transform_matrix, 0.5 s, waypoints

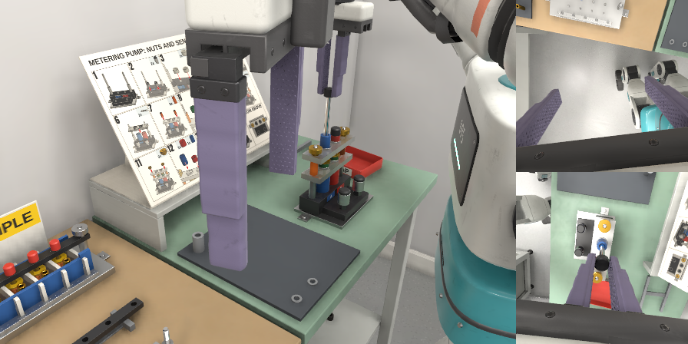R 368 -267 276, 0 0 -100, 94 -33 0, 20. L 330 319 366, 0 0 -100, 0 -100 0, 128. Base. Camera 240 609 549, 27 -84 -47, -95 -31 0
right matrix: 0.328 0.945 0.001 0.368 0.945 -0.328 0.001 -0.267 0.001 0.001 -1.000 0.276; gripper: 0.020
left matrix: 1.000 -0.001 0.000 0.330 -0.001 -1.000 -0.002 0.319 0.000 0.002 -1.000 0.366; gripper: 0.128
base: 0.000 0.000 0.000

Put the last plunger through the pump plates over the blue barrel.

right matrix: 0.320 0.947 0.001 0.368 0.947 -0.320 0.001 -0.266 0.001 0.000 -1.000 0.248; gripper: 0.000
left matrix: 1.000 -0.001 0.000 0.330 -0.001 -1.000 -0.002 0.320 0.000 0.002 -1.000 0.366
